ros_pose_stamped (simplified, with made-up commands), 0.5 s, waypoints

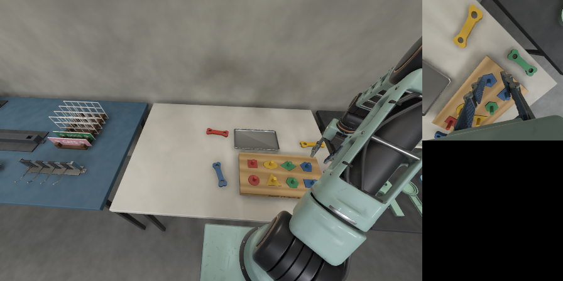R 440 -317 110, -4 0 -100, -56 -83 2, 46. Base. Camera -5 141 751, 61 4 -79, 7 -100 0
pose: {position: {x: 0.4402, y: -0.3169, z: 0.1105}, orientation: {x: 0.957, y: -0.291, z: -0.018, w: 0.005}}
gripper: {position: 0.0461}
base: {forward: 0.0000, left: 0.0000, turn_left: 0.000}

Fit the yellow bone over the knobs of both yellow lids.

pose: {position: {x: 0.5469, y: -0.3525, z: 0.0894}, orientation: {x: 0.828, y: -0.561, z: -0.004, w: 0.005}}
